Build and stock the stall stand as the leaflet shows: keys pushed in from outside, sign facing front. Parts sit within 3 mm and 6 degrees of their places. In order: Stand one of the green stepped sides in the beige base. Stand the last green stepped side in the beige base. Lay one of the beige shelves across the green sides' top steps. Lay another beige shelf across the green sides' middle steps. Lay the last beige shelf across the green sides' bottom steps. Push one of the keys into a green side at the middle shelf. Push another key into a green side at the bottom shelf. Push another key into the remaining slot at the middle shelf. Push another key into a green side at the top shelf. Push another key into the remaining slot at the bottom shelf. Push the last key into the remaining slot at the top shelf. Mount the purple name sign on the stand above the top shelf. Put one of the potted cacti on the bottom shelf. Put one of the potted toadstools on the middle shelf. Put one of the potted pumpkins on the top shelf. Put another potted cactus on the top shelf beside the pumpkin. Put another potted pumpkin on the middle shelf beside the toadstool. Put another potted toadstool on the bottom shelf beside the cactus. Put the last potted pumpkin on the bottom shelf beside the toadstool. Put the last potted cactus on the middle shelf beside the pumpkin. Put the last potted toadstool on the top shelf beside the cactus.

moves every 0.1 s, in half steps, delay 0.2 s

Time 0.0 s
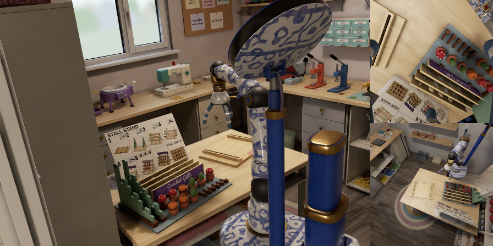C520 R530643634500600500435500424142t500418647i571541647m429541647e559599560

hold
R500496500
R500486500e500486500
R500472500e500470500
R500458500e500458500
R500448500e500458503
R500448500e500458503
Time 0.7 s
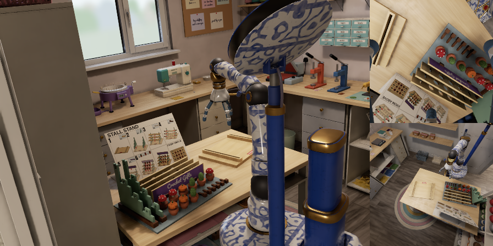C520 R530639634500600500435500424142t500418647i571541647m429541647e559596560

R500452500e499458502
R500456500e500458500
R500458500e500458500
R500460500e500458500
R500458500e500458500
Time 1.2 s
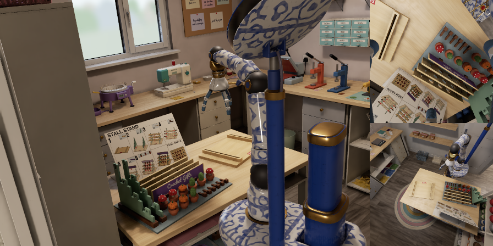C520 R530627634500600500435500424142t500418647i571541647m429541647e559585561

R500458500e500458500
R500460500e500458500
R500460500e500458500
R500462500e500458497
R500472500e501458496
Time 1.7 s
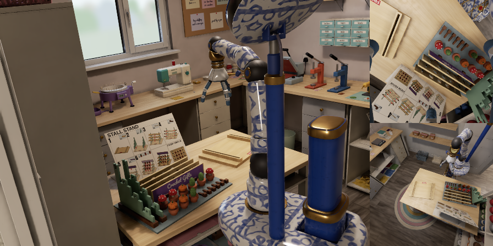C520 R530615634500600500435500424142t500418647i571541647m429541647e559573561

hold
hold
hold
hold
hold
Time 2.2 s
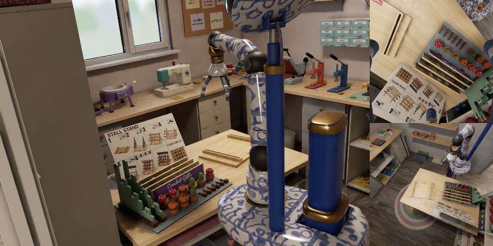C520 R530610634500600500435500424142t500418647i571541647m429541647e559566560

R500490500t500502500i498499500m502499500
R500484500t500508500i493496500m507496500
R500488500t500512500i490494500m510494500
Rt500511500i491495500m509495500
Rt500509500i491495500m509495500
Rt500506500i491495500m509495500
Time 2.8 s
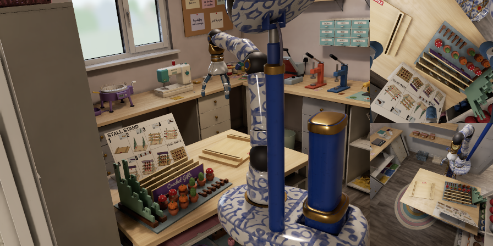C520 R530608634500600500435500424137t500423647i566538647m434538647e559566561

Rt500505500i491495500m509495500
Rt500505500i491495500m509495500
Rt500506500i491495500m509495500
Rt500507500i491495500m509495500
Rt500508500i490494500m510494500
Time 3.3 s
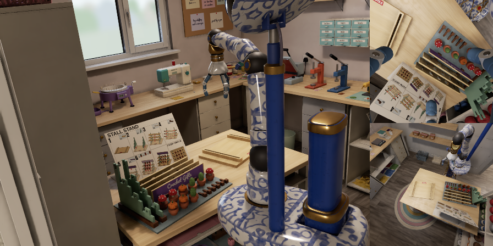C520 R530608634500600500435500424105t500437647i551530647m449530647e559566561

Rt500508500i490494500m510494500 B500496496
Rt500508500i490494500m510494500 B501486489
Rt500508500i490494500m510494500 B501475480
Rt500509500i489494500m511494500 B501465472
Rt500512500i489494500m511494500 B502457465
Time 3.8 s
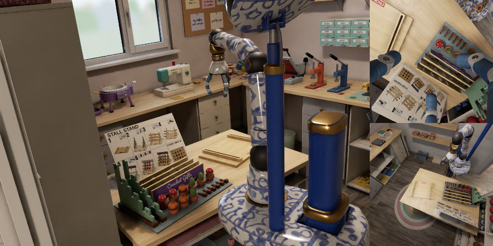C520 R533608636500600500434501425077t500448647i538522647m462522647e561566563

Rt500512500i489493500m511493500 B502451460
Rt500513500i493496500m507496500 B501448457
Rt500513499i494497499m506497499 B501448458
Rt500513499i496498499m504498499 B502451461
Rt500505498i492495497m508495497 B502456465
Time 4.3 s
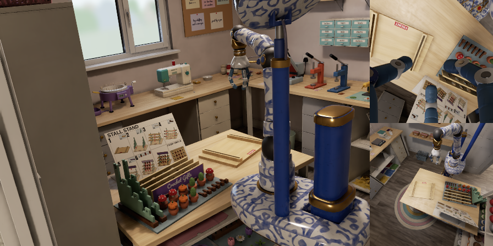C520 R563608658500600500424500435043t500464647i523513647m477513647e581566581

Rt500501500i499499500m501499500 B503464473
Rt500503500 B503475481
Rt500508498i493496497m507496497 B503486490
Rt500501501i501501501m499501501
Rt500501500i497499499m503499499
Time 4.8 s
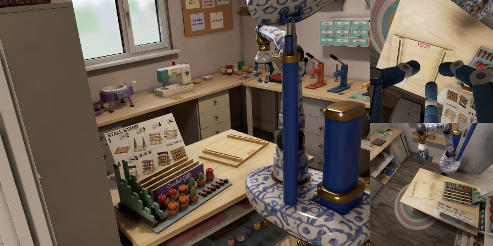C520 R592608673500600500417500444029t500474646i518510646m482510646e602567596

Rt500499502i504503502m496503502
hold
hold
hold
R496504505499500502500i501500500m499500500
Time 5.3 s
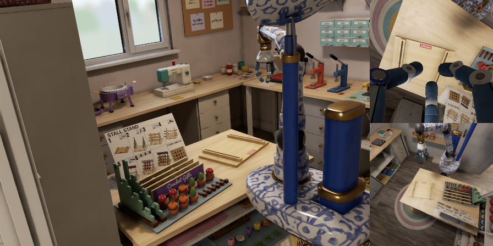C520 R593608674500600500417500444024t500478646i517510646m483510646e603567598

R469514503495498506500
R438524504490496510500
R408534505484496513500
R390540506482496516500
R383542505483498515500
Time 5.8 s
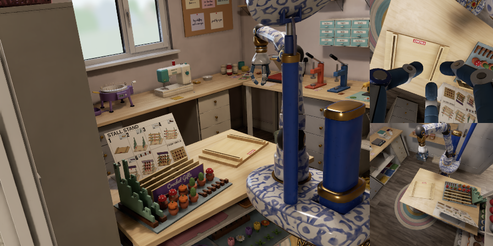C520 R584611673495600495418494443027t500478647i519511646m481511646e603568600

R379542503483500512500
R378540502482504509500
R378540502484504507500
R378538499485506506500
R379536494486506504500
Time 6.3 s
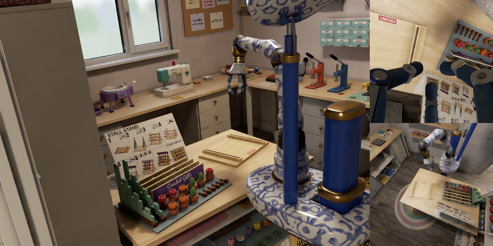C520 R552622673486597479419477446028t500478647i519511646m481511646e598574614

R377536490489506501500
R376534488490506500500
R377532483493506499500
R380532477496506499500
R380530470498504499500
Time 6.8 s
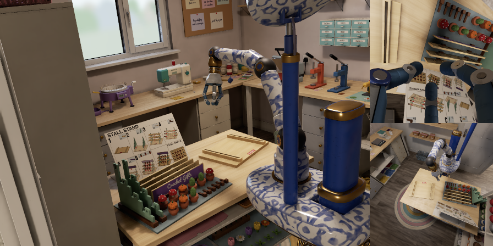C520 R520631669484594469417471453028t500478647i519511646m481511646e582584627

R381528466501502498500
R383528460503502500500
R384526453506502499500
R388524445508498499500
R390526439510496500500
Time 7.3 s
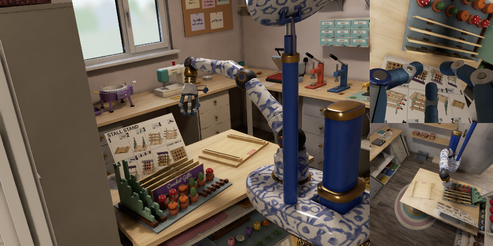C520 R489638659486594469415473455028t500478647i519511646m481511646e561594628

R395526436512496502500
R400526430513496503500
R404526422516494503500
R409526416517492504500
R414526412519490505500
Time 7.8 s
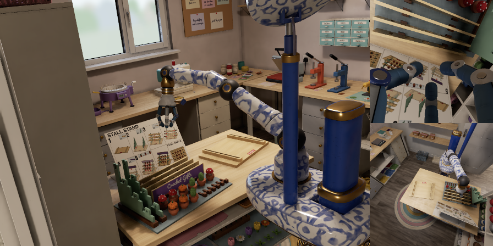C520 R461645641488597479417478449028t500478647i519511646m481511646e540602619

R421528407522490505500
R426526401523492506500
R433524395525492507500
R444524391527492509500e478488428
R451524386528492510500e482486427
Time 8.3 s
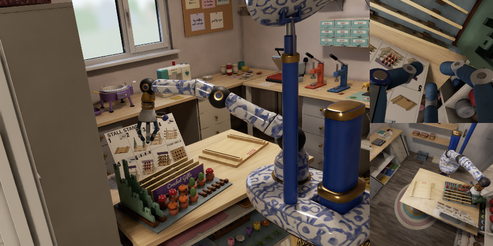C520 R439652615485599497422486439028t500478647i519511646m481511646e528604602

R462524382527492511500e490478420
R475528382527494511500e493480417
R487538402524496512500
R494550425520496511500
R499558460
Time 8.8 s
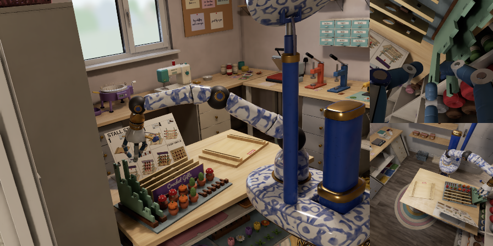C520 R428659585477595520427496432028t500478647i519511647m481511646e525599584

R502560488
R502542504
hold
hold
R502500504
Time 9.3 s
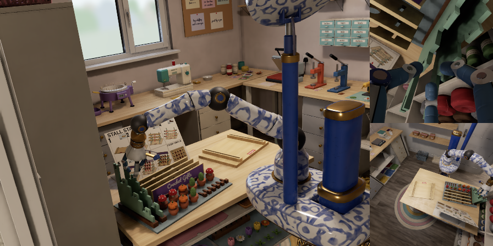C520 R427671578473593526428498431028t500479647i519511646m481511646e524599578

hold
hold
R503502505
R504502508
hold
hold
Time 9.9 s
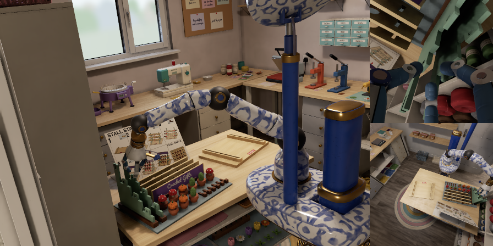C520 R427671578473593525428498431028t500479647i519511646m481511646e524599578

hold
R503520500502500501500
R504540498
R504552498
R503554500501500498500t500504499i498499500m502499500
R502546501t500506499i496498500m504498500
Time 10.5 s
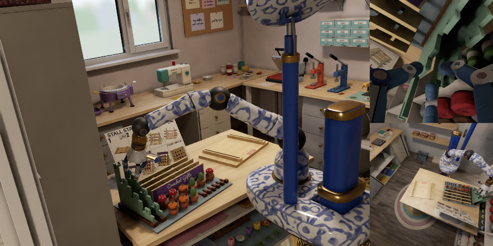C520 R427675578473593526428498431028t500479647i519511646m481511646e524599578

R502538501t500506500
R503522503t500504500i496498500m504498500
R502512504t500504500i496497500m504497500
R500504503t500505500i496497500m504497500
Rt500501500i496497500m504497500
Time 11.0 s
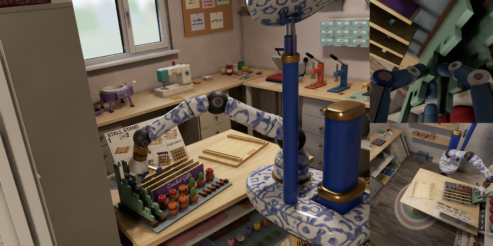C520 R428685577473593527428499431018t500485647i515509647m485509647e522602578

Rt500499500i500500499m505497500
Ri500500499m506496499
Rm506496499
Rm506496499
Rt500506498i495497498m506496497
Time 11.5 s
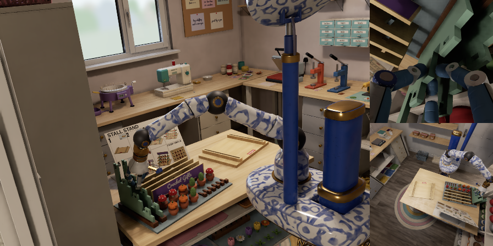C520 R428685577473593527428499431013t500484647i513508647m489507648e522602578

Rt500517492i483490490m517489488
R502498504t500525485i473484480m526483477
R502474504t500527483i473484477m528481473
R505444504i475484479
R521424509499498502500
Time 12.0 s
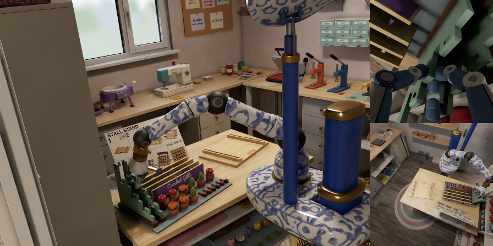C520 R428686577473593527428499431004t500486647i507506644m496506646e522602578

R539416519m526481475
R562418537502496501500
R581426553
R592438564501498498500
R597450571503500497500
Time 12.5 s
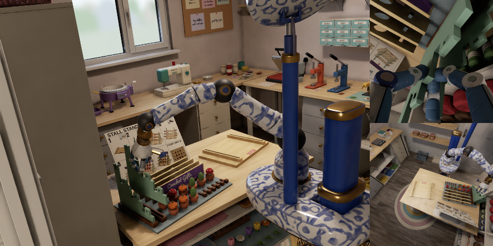C520 R435667581472592526429498429003t500487646i506506643m496506645e532589580

R599460575
R601466579501502496500
R601470582
R600474583498500496500
R599476585497500497500
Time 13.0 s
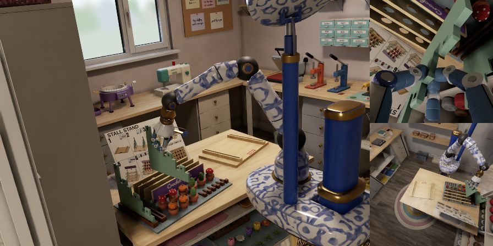C520 R460654599472592528430500429003t500487646i506506643m496506645e556572585

R596480588496498499500
R594484591496498499500
R591490594496498499500
R586496600494498501500
R582500605492498501500
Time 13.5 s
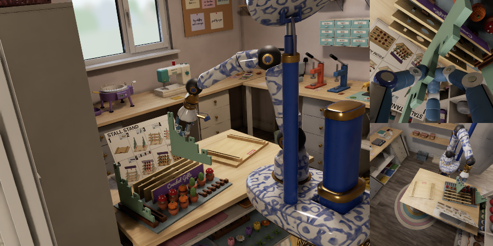C520 R485648620472592526431499428003t500487646i507506643m496506645e577564581

R577506608492498501500
R570514611492496501500
R563520613492496501500
R558526616492498501500
R555532616490498502500
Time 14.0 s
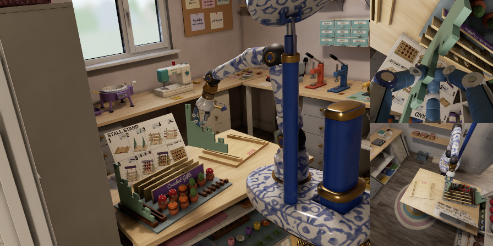C520 R506648647470593518432493427003t500487646i507506643m496506645e583564585

R552536617489498501500
R549538617489500501500
R546542615490502502500
R544548610490502502500
R540554600490502502500
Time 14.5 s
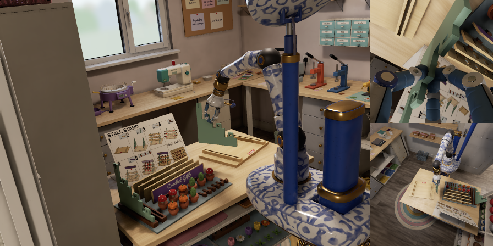C520 R520656677468595508434484426003t500487646i507506643m496506645e581572608

R526560567493502502500
R510558532
R502536510m526481475
R500514503
hold
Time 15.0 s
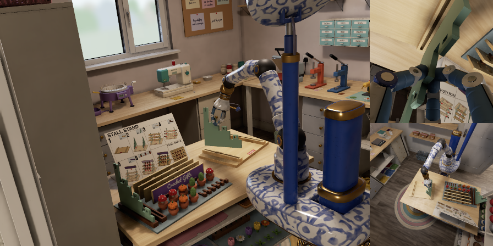C520 R528669696467594501434478429003t500487646i507506643m496506645e582586628

hold
hold
hold
R499502504
R497504503
hold
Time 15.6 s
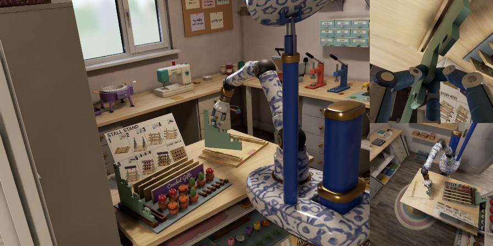C520 R528672696467594502433478429003t500487646i507505643m497506645e582586628

R500502503
hold
R502502504497502500500
R501510508493506499500
R501518511490510500500
R500522510492508501500
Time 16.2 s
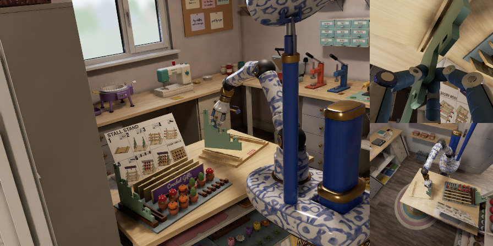C520 R528672696467594502433478429003t500487646i507505643m497506645e582586628

R501520506497504500500
R502514504
R502512504
R505510507
R505508509
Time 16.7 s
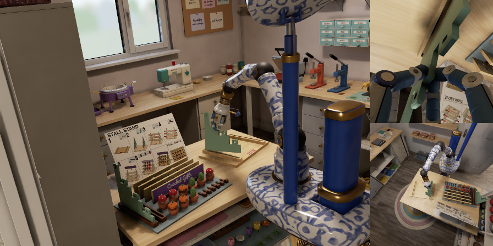C520 R528677697467594499430475434003t500487646i507505643m497506645e581589631

R502504507503500497500
R496504502509498492500
R487502494516498487500
R480504486521498484500
R471508485521498484500
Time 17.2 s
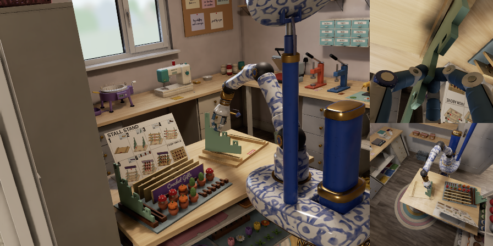C520 R529678698469595502429478433003t500487646i507505643m497506645e580589631

R470510483520498488500
R481516485518498494500
R498520483514498501500
R509522486512500507500
R512522489508500509500
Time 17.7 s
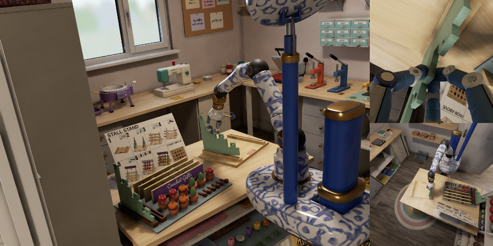C520 R523680694479596518429498429003t500487646i507506643m497506645e573583622

R508518493
R504514501502500501500
R499510504500500500500
R499510504
hold
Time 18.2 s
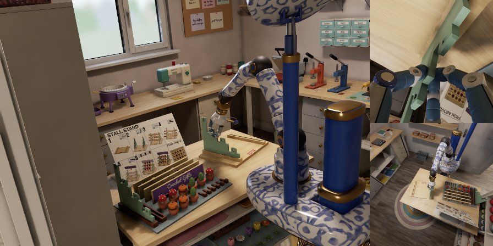C520 R525684691475594525430500429003t500487646i506506643m497506645e576580620

hold
Rt500520489i481488486m521485483
Rt500507497i493495496m508494495
Rt500499500i501500500m499500500
Rt500499500i501501500m499501500
Rt500498500i501501500m499501500
Rt500498499i501501499m499501499
R500504503t500495499i505502500m494502499
Rt500490499i510504501m487505500
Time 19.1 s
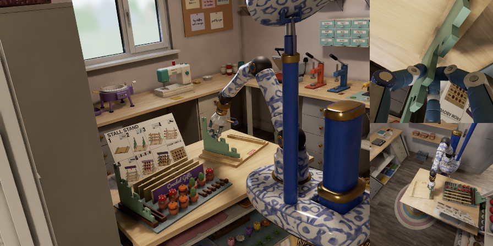C520 R525685691475594525429500429008t500484647i509507644m495508646e576580620

Rt500492500i510504502m487504501
Rt500497501i508503503m490503502
R502498501t500500501i504502502m494501501
R508476496i502501501
R513452487
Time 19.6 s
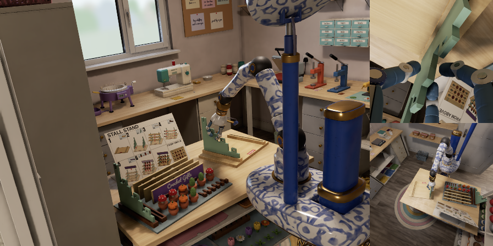C520 R525685691475594525430500429029t500475646i518511645m482512646e576581620

R510438475496508502500
R499436460493520505500t500502500i499499500m502499500
R476438437488538508500t500504499i496497499m504498499
R455444412483554512500t500502500i499499500m501499500
R443452402482562513500t500504499i496498499m504498499
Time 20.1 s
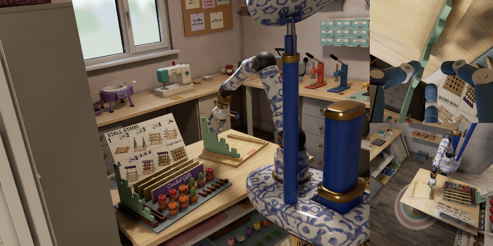C520 R526674687475594525427498432032t500476647i520512646m479512646e578574611

R440458400482562513500t500500501i501501501m499500501
R435462399482562513500t500499500
R431466401482564513500
R427474402483566515500t500499500
R423478404485566516500
